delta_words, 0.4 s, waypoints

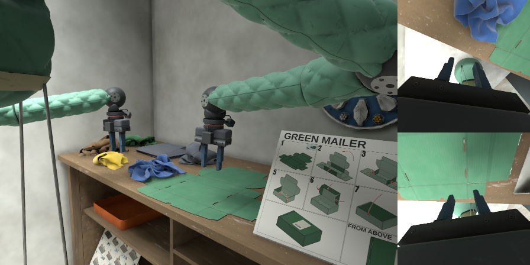R 42 238 859, -4 100 3, 85 5 -52, 44. L -329 237 1094, 4 100 -3, 84 -4 -55, 44. Base. Camera 379, 0 15 99, 100 -1 0

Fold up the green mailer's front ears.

R right 29 down 57 near 79 tipaway 1 cw 10 tipleft 1 L right 122 down 58 near 75 tipnear 1 cw 8 tipright 1 close 1 B500500501
